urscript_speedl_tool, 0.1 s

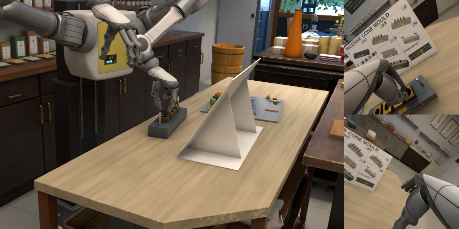R -134 193 1083, 0 100 0, 82 0 -58, 104, tips 9 -10 133, 25 112 135, 6 113 135, -11 113 131. L -7 407 1328, 0 100 0, -96 0 29, 7, tips 16 -34 134, 17 -65 135, 7 -48 69, -11 -45 62. Base. Camera 1337, 1 31 95, 100 -4 0

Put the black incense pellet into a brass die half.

speedl(in_tool([0.000, 0.000, 0.000, 0.00, 0.00, 0.00]), a=5) # right
rq_move(0) # right
set_thumb([0.000, 0.000, 0.000]) # right
set_index([0.000, 0.000, 0.000]) # right
set_middle([0.000, 0.000, 0.000]) # right
set_ring([0.000, 0.000, 0.000]) # right
speedl(in_tool([-0.003, 0.008, 0.030, 0.08, 0.01, 0.00]), a=5) # left
rq_move(255) # left
set_thumb([0.000, 0.000, 0.000]) # left
set_index([0.000, 0.000, 0.000]) # left
set_middle([0.000, 0.000, 0.000]) # left
set_ring([0.000, 0.000, 0.000]) # left
set_base([0.000, 0.000, 0.00])
